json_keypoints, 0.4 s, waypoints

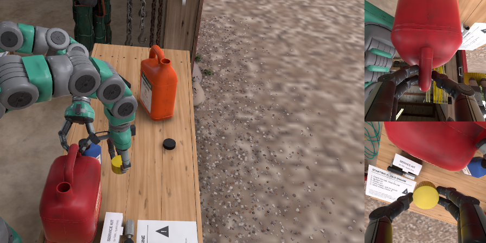R 425 -430 1108, 1 -1 -100, 41 91 0, 41, tips 0 -29 145, 12 29 146, -12 28 146. L 379 -280 1092, -66 -56 -50, 64 -77 0, 20, tips 0 19 145, 12 -19 146, -12 -18 146. Camera -150 -1013 1990, 63 42 -65, 62 -77 11
{"right": {"points": [423.0, -429.3, 1228.1, 411.9, -457.9, 1108.1, 437.1, -402.3, 1108.0], "thumb": [0.0, -29.3, 144.9], "index": [11.5, 29.2, 146.2], "middle": [-11.5, 28.4, 146.3]}, "left": {"points": [458.4, -213.2, 1152.3, 391.5, -295.4, 1092.4, 365.9, -264.7, 1092.4], "thumb": [0.0, 18.5, 144.6], "index": [11.5, -18.9, 146.0], "middle": [-11.5, -18.2, 146.3]}}

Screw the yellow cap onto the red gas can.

{"right": {"points": [306.4, -381.5, 1279.2, 307.9, -405.5, 1159.2, 304.8, -358.0, 1159.1], "thumb": [0.0, -4.4, 136.2], "index": [11.5, 8.4, 140.1], "middle": [-11.5, 8.8, 140.2]}, "left": {"points": [458.9, -212.8, 1152.3, 387.4, -289.3, 1092.5, 371.3, -270.2, 1092.4], "thumb": [0.0, 4.1, 138.7], "index": [11.5, -6.3, 142.0], "middle": [-11.5, -5.7, 141.8]}}
